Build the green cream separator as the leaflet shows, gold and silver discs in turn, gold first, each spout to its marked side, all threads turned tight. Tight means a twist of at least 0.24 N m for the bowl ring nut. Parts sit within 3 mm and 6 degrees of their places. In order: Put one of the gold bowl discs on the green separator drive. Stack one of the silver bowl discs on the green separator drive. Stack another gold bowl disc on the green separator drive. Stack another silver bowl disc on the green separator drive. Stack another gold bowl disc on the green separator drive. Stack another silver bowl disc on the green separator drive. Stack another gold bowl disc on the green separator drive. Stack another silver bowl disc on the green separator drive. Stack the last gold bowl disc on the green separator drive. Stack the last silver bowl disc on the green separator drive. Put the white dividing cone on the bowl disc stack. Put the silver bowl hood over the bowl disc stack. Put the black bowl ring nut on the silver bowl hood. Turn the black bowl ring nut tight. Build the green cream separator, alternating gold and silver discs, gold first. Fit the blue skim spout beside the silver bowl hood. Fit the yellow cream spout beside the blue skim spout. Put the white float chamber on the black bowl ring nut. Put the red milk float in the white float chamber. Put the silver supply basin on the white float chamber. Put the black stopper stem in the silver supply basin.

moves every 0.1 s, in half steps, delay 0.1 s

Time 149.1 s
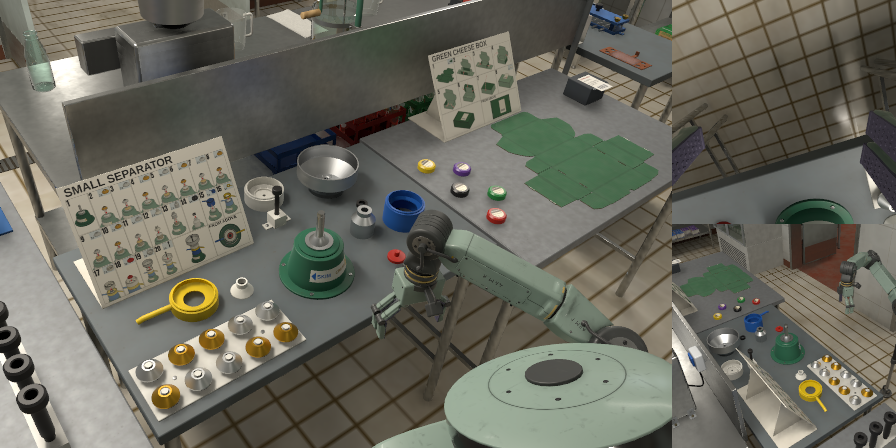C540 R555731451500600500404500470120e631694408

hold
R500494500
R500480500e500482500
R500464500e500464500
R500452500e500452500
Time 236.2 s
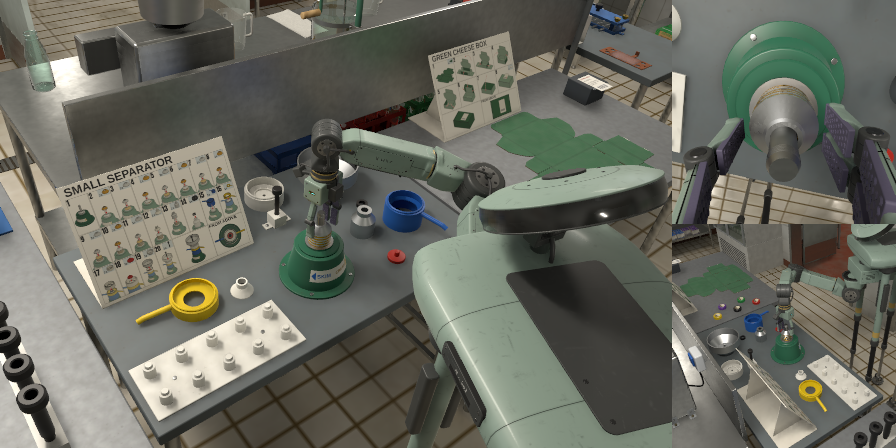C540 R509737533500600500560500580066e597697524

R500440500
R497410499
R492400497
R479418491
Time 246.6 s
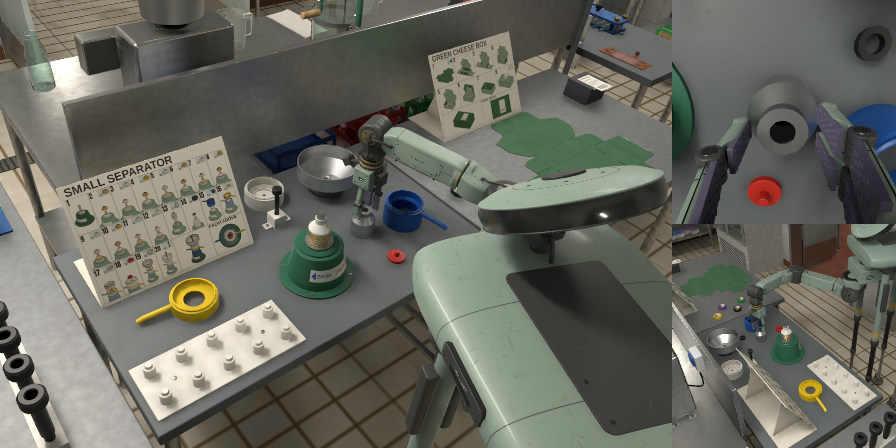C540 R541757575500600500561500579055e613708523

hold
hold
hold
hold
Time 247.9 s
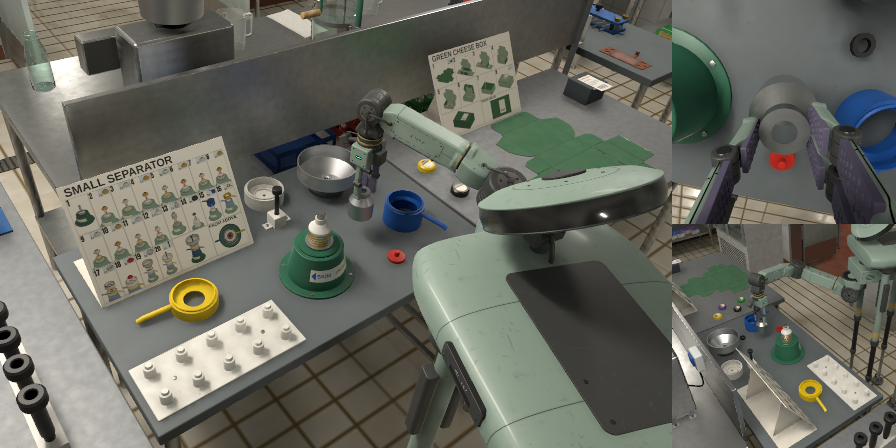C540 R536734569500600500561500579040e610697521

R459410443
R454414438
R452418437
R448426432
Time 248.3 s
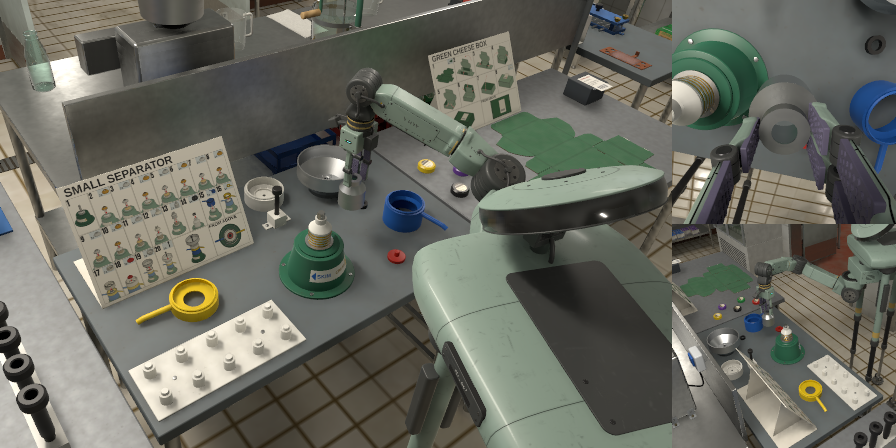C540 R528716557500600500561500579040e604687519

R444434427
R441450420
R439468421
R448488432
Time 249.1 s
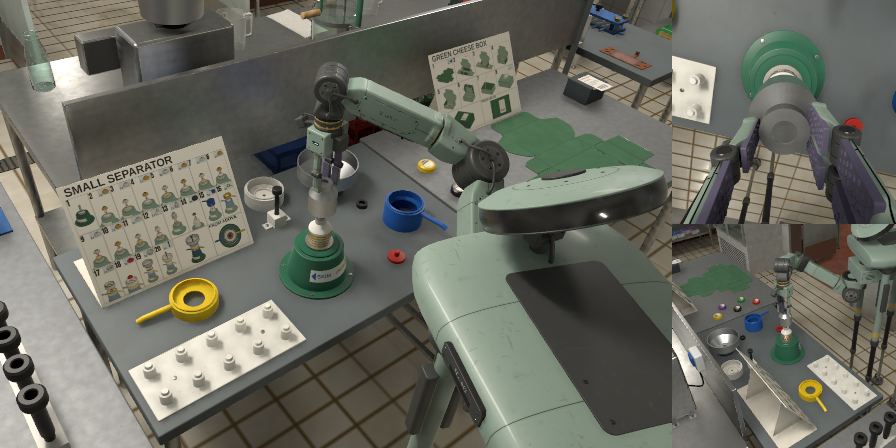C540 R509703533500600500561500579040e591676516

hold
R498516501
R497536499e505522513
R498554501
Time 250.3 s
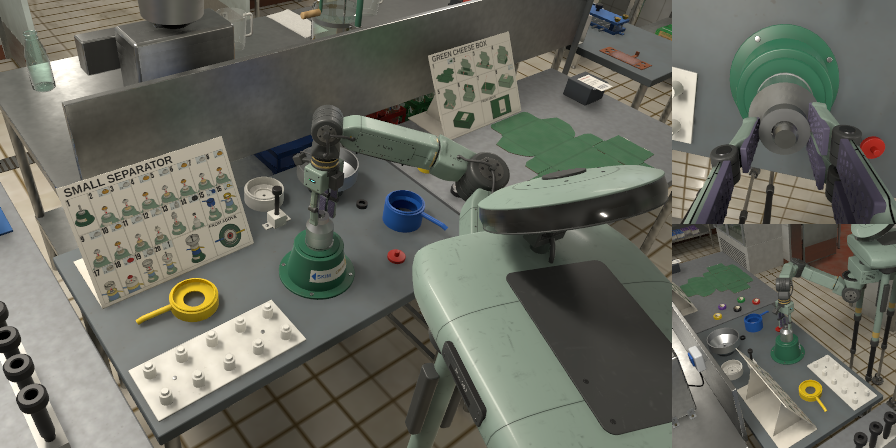C540 R509728533500600500561500579040e596688521

hold
R500500500500500500515
hold
hold
hold
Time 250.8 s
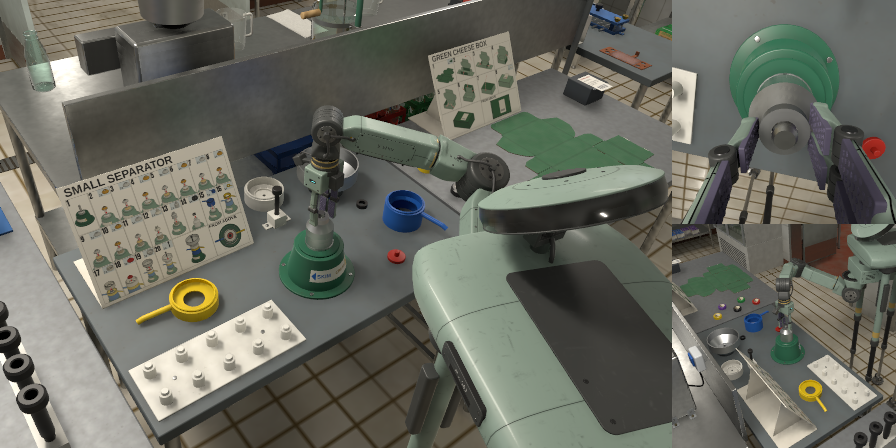C540 R509729533500600500561500579045e596688521

hold
hold
R500496500
R501476502
R502456506
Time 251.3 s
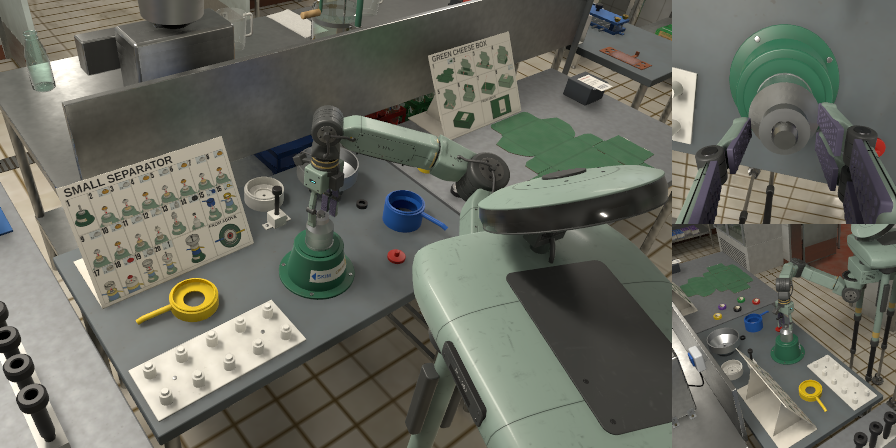C540 R509728533500600500561500579055e596688521

R509452518
R518464536
R531490563500504500500
R538514582500506500493
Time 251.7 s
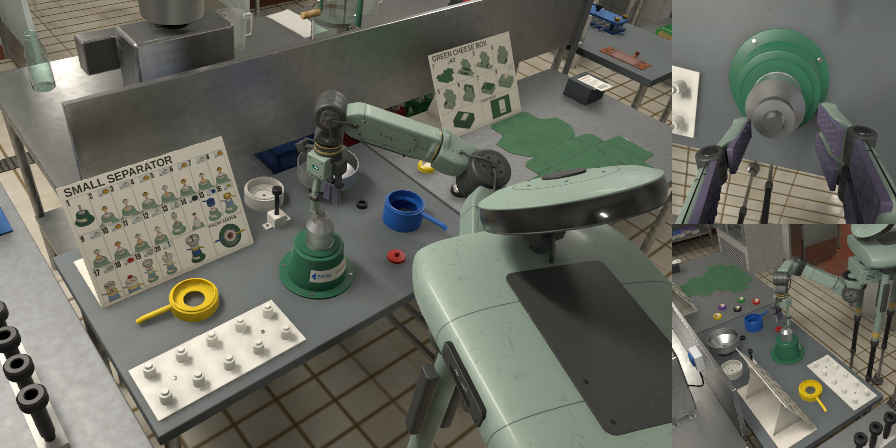C540 R511720536500600500561500579055e596685520

R543534593
R543546593500504500500
R545554594500504500500
R544556590502506499500
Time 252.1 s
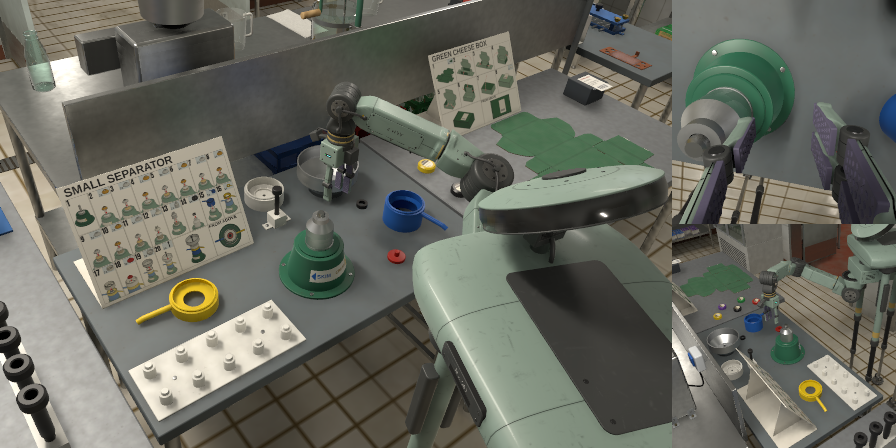C540 R519725554500600499564501577048e599689521

R542556587
R540558587502504499500
R541562589502504499500
R540566587502504499500
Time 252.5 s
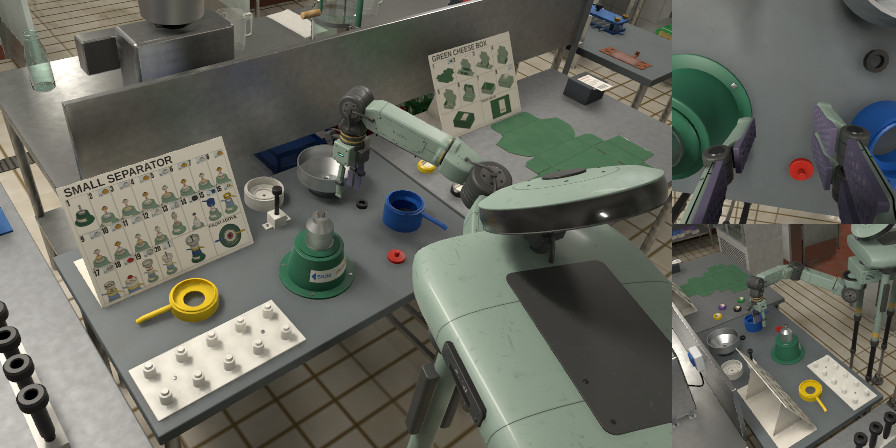C540 R527737572500600499566501575048e600696523

R540566585503504501500
R538566582503506501500
R538568580
R534568577502504499500
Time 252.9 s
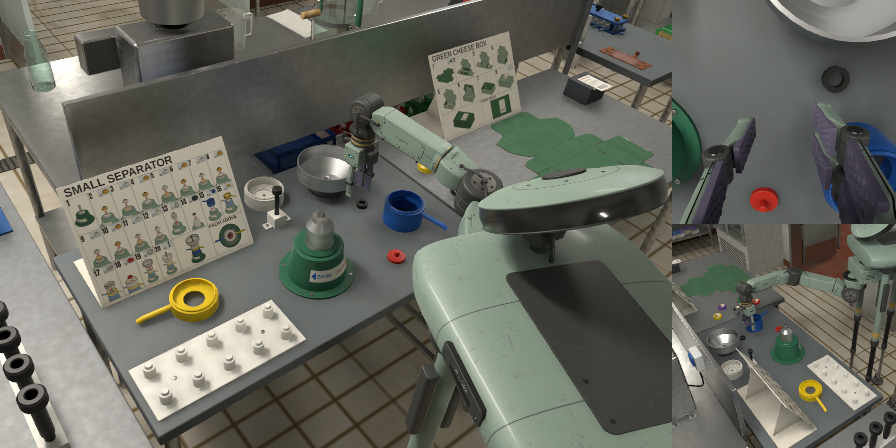C540 R536750590500600499569501573048e597703526

R530558566
R520542546502502499500
R510524526
hold
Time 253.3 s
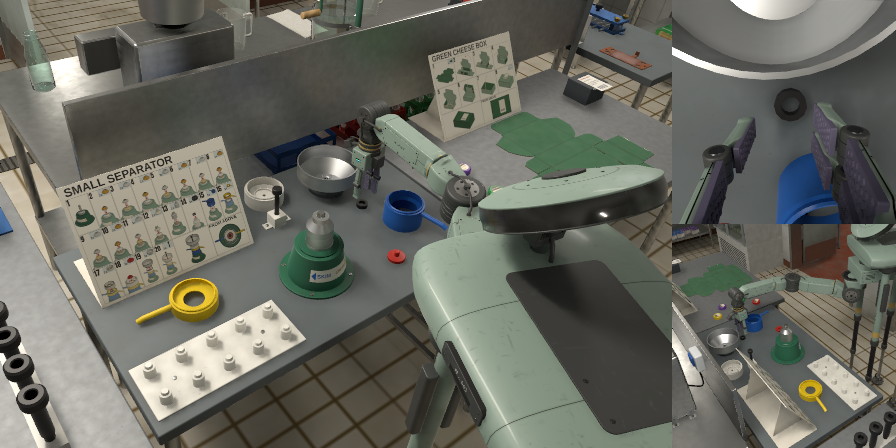C540 R542762603500600499570501571048e590710528

hold
hold
R498520501
R496540500
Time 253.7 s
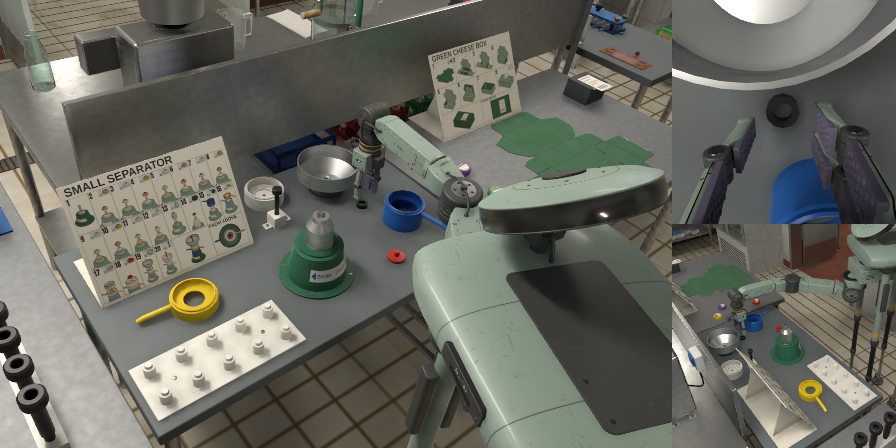C540 R542763604500600500570500571048e589710528

R497550499500502500500
R498542501
R500526500
hold
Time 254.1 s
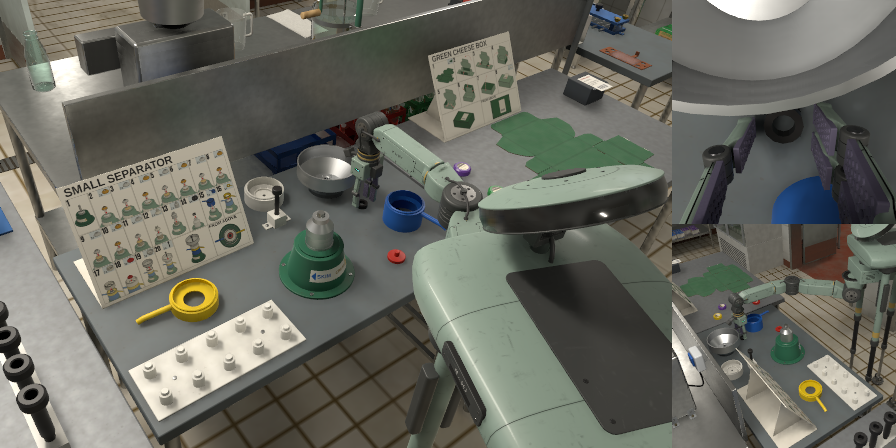C540 R542771604500600500571500571048e590714528

R500502500
hold
R500500500500500500474
hold
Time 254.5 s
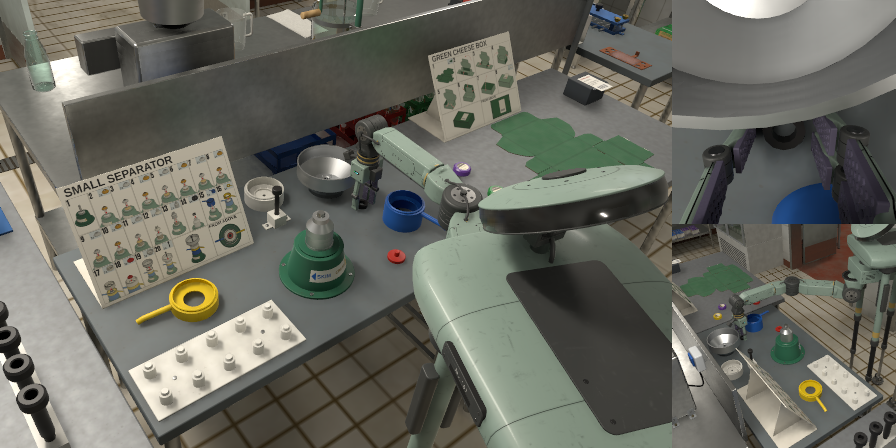C540 R542773604500600500571500571048e591715528

hold
hold
hold
hold
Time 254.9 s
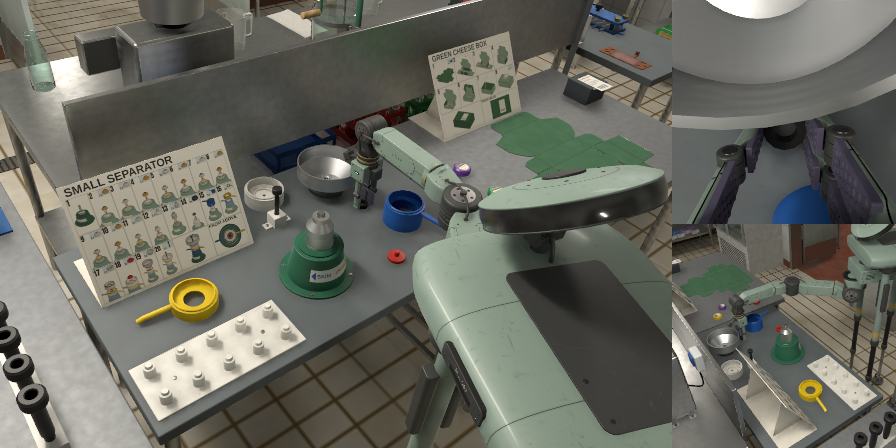C540 R541773604500600500571500571033e590715528

hold
hold
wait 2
R499476498500498500500
R498448494500494500500
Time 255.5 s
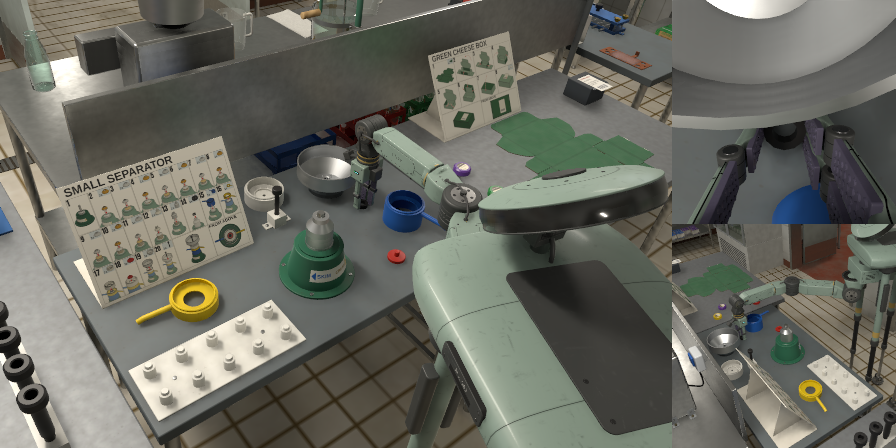C540 R542773604500600500571500571033e590715528

R489420478500478500500
R482412460500462500500
R474412446500446500500
R471418436498438501500
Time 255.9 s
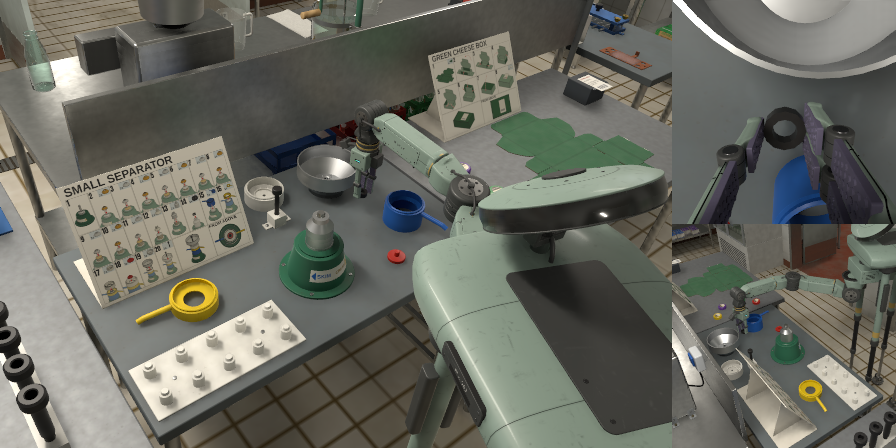C540 R539757599500600501557499582033e593708527

R467426427497430499500
R464430424497426499500
R464434424497426499500
R464438424498426501500
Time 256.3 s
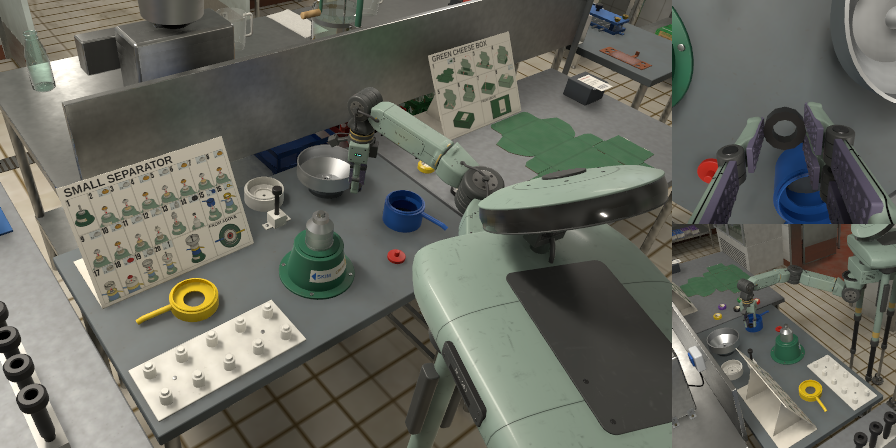C540 R532742584500600501510499599033e598700525

R463444422498426501500
R465446421498424501500e502486495
R464452424497426499500
R463458422497424499500
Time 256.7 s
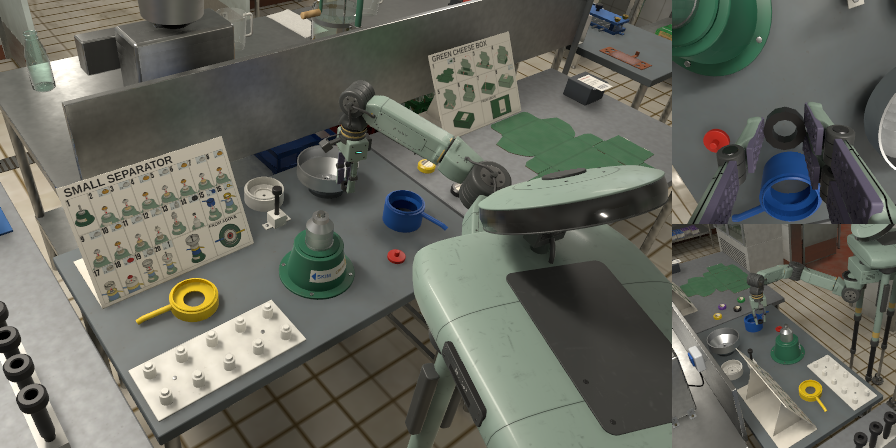C540 R525730568500600501459499591033e600695523

R464462424498426501500e493472492
R464468424498426501500e496468489
R465474426498426501500e491478493
R464478424500426500500
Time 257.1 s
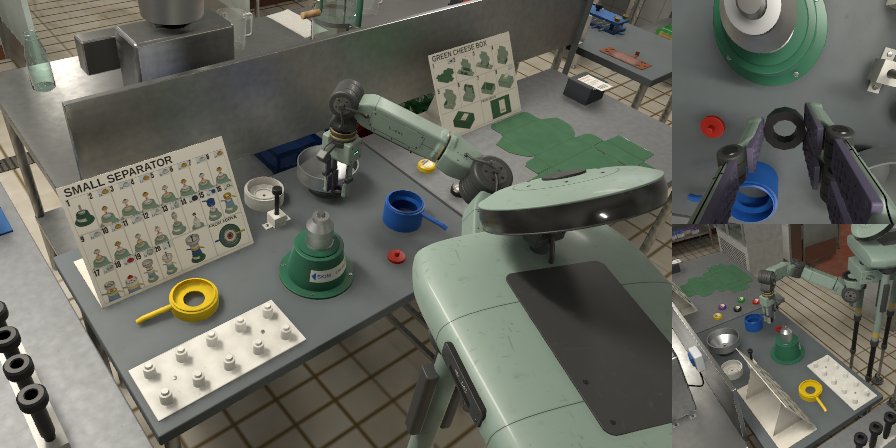C540 R518723553500600500418500558033e599690522

R464484424500426500500
R465490426500428500500
R472496438497440499500
R481500456497458499500
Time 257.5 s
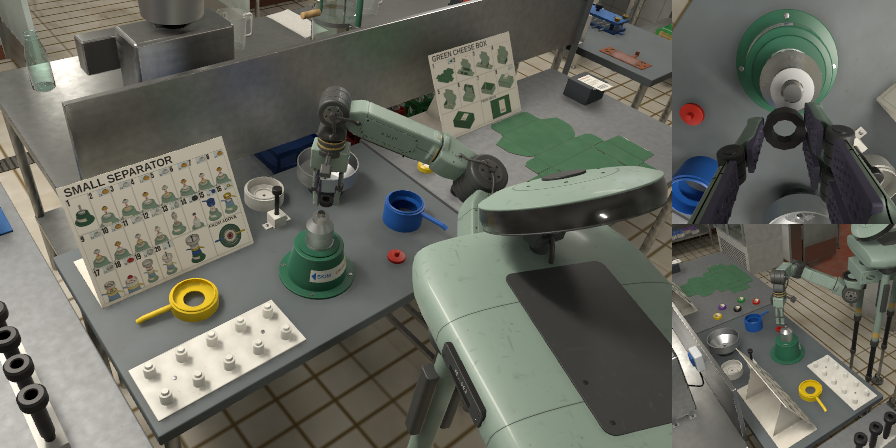C540 R511720537500600501400500510033e595690522

R489500478498478501500
hold
R500500500
hold
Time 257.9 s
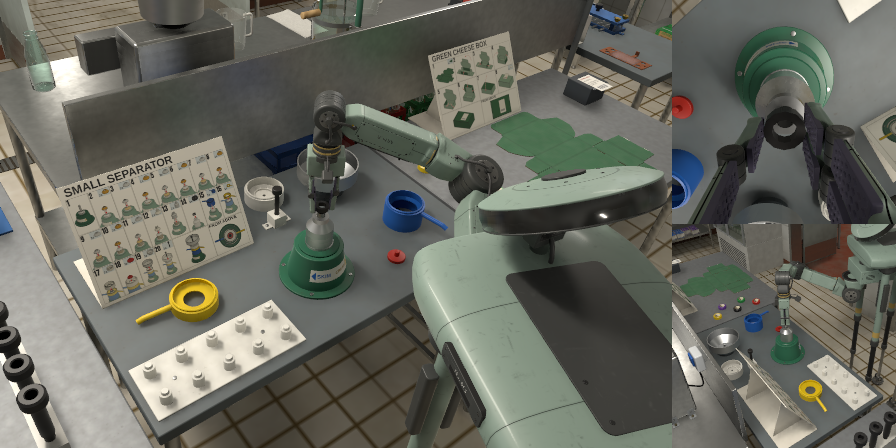C540 R509720533500600500400500495033e593690522

R500504500
R500514500
R498526501e506498500
R498524501e509488495
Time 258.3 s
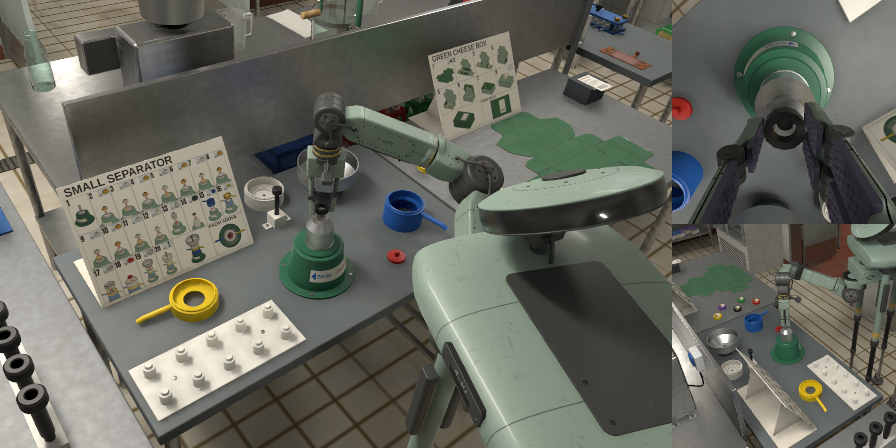C540 R509722533500600500400500496033e594691523

R500512500e508482493
hold
hold
hold
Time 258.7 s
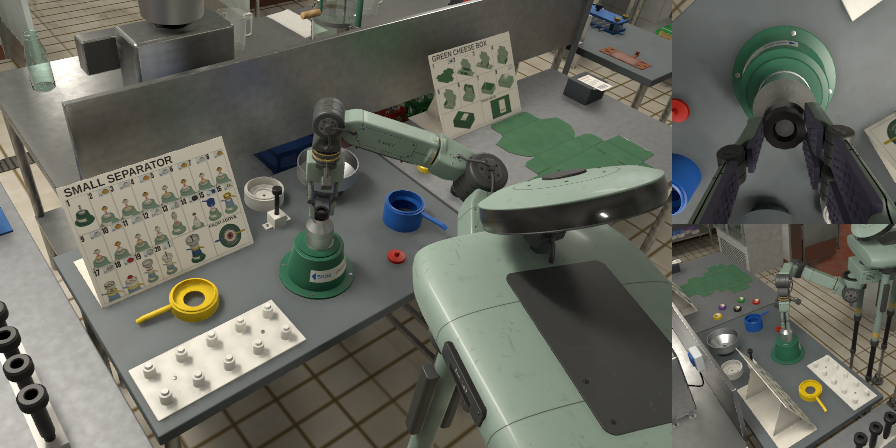C540 R509724533500600500400500496033e595689522

R500502500500548500500
R500502500500598500500
R500502500500628500500
R500502500500628500500e504474488
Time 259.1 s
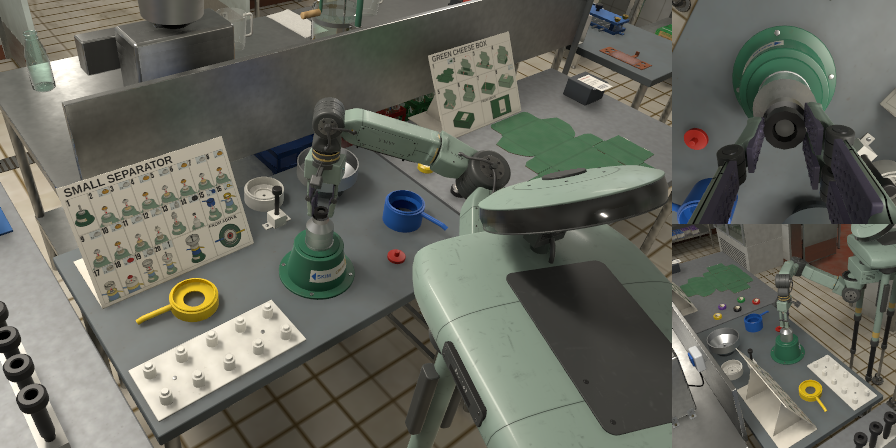C540 R509724533500600500407500537033e596686520

R500502500500630500500e502486493
R500502500500626500500e499496498
R501502502500630500500e499496498
R501502502500626500500e499504503
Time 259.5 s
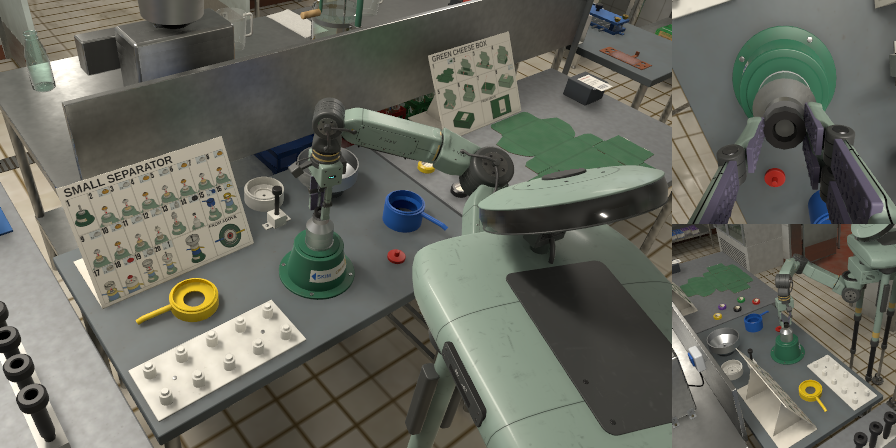C540 R509724533500600500473500596033e596682518

R501502502500626500500e499498498
R501502502500630500500e498502501
R501502502500628500500e500498500
R501502502500626500500e500506504
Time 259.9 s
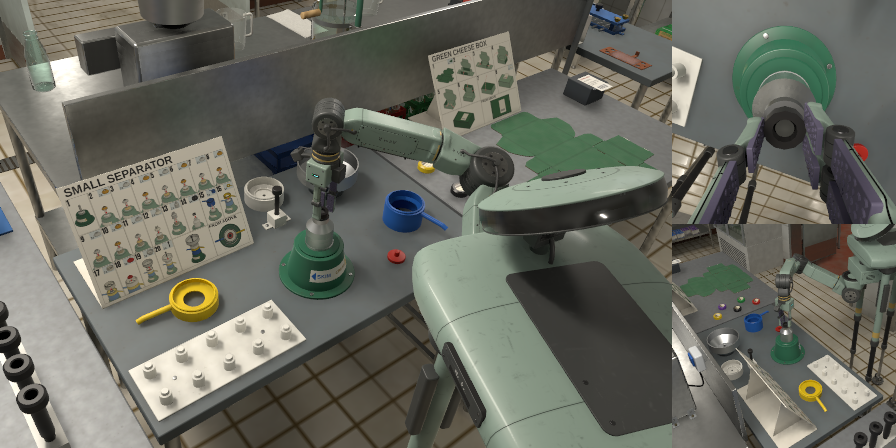C540 R509724533500600500558500581033e597682518

R501502502500626500500e499506503
R501502502500628500500e501504502
R503502501500628500500e502500499
R503502501500628500500e502498499
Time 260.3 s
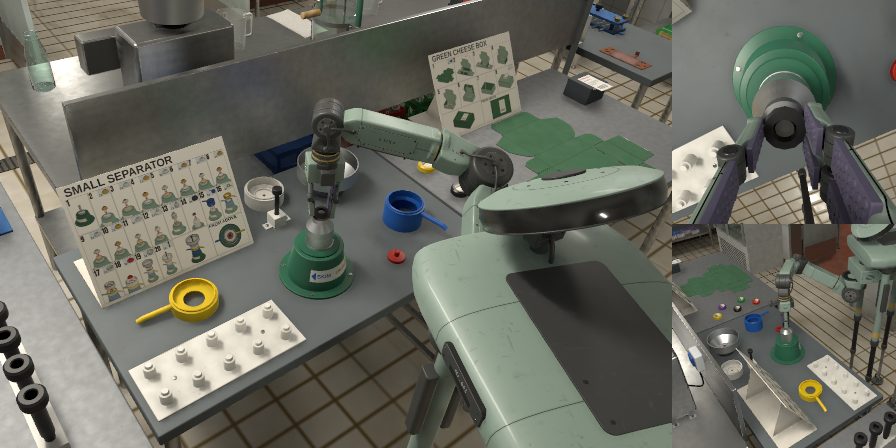C540 R509724533500600500600500506033e596682519

R503502501500626500500e501506502
R503502501500620500500e503502501
R502502499500580500500
R502502499500534500500
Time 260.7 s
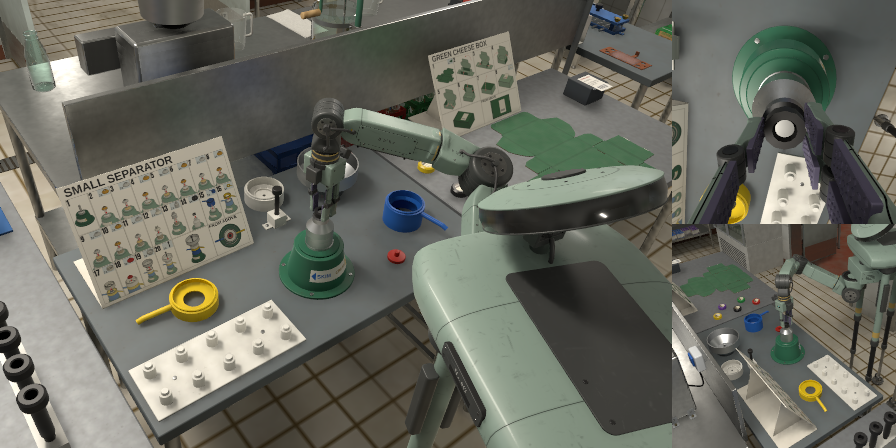C540 R509724533500600500571500429033e596682519

hold
hold
R502502499500498500510
hold
